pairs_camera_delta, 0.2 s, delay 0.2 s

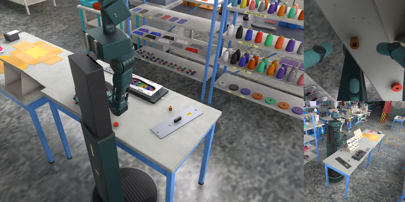R -449 23 1747, 1 78 63, 99 7 -11, 81, tips 0 -49 153, 42 24 153, -42 25 152. Base. Camera 1204, -1 -78 -62

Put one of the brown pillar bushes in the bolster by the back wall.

position x=+0 y=+22 z=+20 rotation rx=-0.2 ry=-0.3 rz=+0.4 grip=-36 thumb thumb_x=+0 thumb_y=+19 thumb_z=+0 index index_x=-17 index_y=-9 index_z=+0 middle middle_x=+16 middle_y=-10 middle_z=+0 | base forward=+0 left=+0 turn_left=+0.0
